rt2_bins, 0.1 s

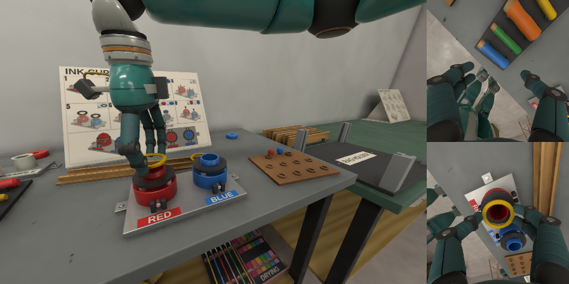R 451 -24 94, 3 -2 -100, 94 -33 4, 50, tips 0 -34 145, 12 33 147, -12 33 147. L 396 243 115, -2 2 -100, 75 -66 -3, 81, tips 0 49 146, 12 -49 147, -12 -48 147. Base. Head -23 20. Camera 193 -37 208, 86 -37 -34, -40 -92 0

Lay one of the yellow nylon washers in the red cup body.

0 128 128 124 128 128 128 185 128 128 128 128 128 128 128 128 128 128 128 128 128 128 128 90 128 128 128 128 128 128 128 128 128 128 128 128 128 128
